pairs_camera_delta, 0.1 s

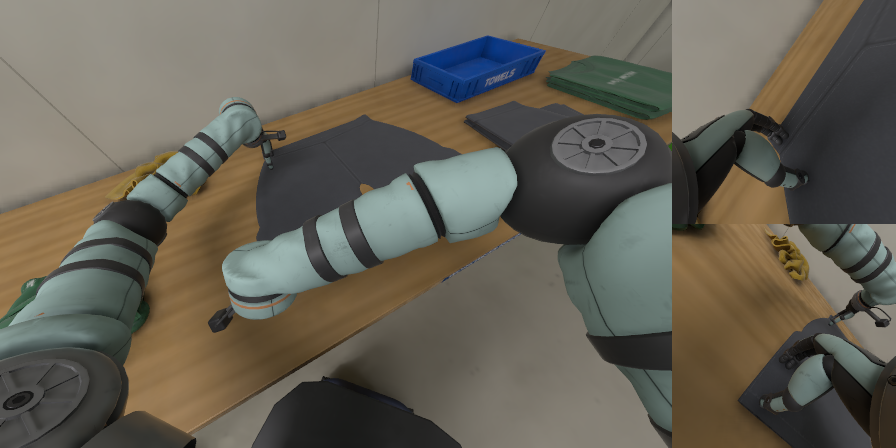R -126 105 453, 9 60 80, -46 -69 56, 50, tips 13 8 105, 18 70 106, 3 71 105. L -201 -198 686, 9 59 80, 22 77 -59, 50, tips 13 -8 105, 18 -71 105, 4 -71 105. Base. Head 18 38. Camera 430, -8 -59 -80

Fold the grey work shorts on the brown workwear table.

R: position x=+0 y=+1 z=+2 grip=+1 thumb thumb_x=+0 thumb_y=+0 thumb_z=+0 index index_x=+0 index_y=+0 index_z=+0 middle middle_x=+0 middle_y=+0 middle_z=+0 | L: position x=+1 y=+2 z=+3 grip=-1 thumb thumb_x=+0 thumb_y=+0 thumb_z=+0 middle middle_x=+0 middle_y=-1 middle_z=+0 | base forward=+0 left=+0 turn_left=+0.0
